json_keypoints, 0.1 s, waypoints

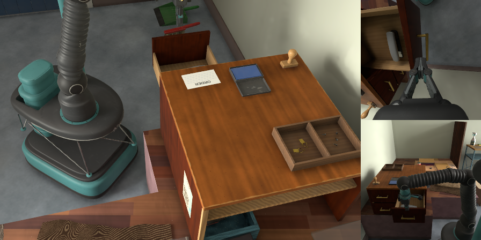R 355 379 773, 13 -12 -98, -68 71 -18, 0. Camera 1029 -808 1717, -32 58 -75, 86 51 3
{"arm": {"points": [340.0, 393.9, 891.4, 362.2, 372.3, 775.1, 348.6, 386.5, 771.5]}}

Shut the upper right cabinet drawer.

{"arm": {"points": [341.8, 392.1, 848.8, 362.8, 371.9, 732.0, 349.2, 386.2, 728.8]}}
